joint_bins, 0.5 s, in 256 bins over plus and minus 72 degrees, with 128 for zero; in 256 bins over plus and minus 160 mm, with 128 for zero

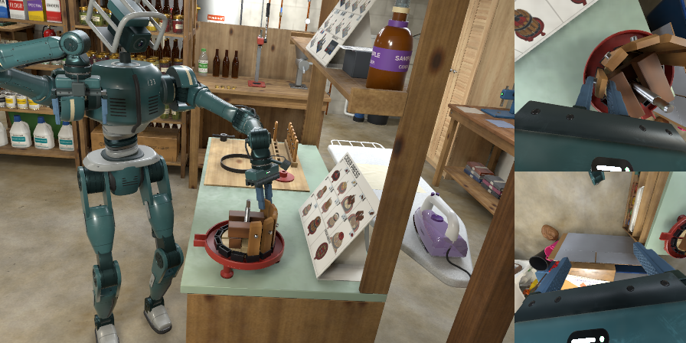R joints 133 54 -100 108 -58 106 -109, 372 -239 409, 0 0 -100, 26 97 0, 110. L joints 76 26 -66 59 -120 89 42, 649 232 169, 23 7 -97, 24 -97 -1, 24. Torso joints 440. Base. Camera 1565 -489 798, -73 54 -41, 56 82 9

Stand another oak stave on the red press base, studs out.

128 128 128 128 128 128 128 255 131 139 131 143 134 139 128 56 128 128 128 128
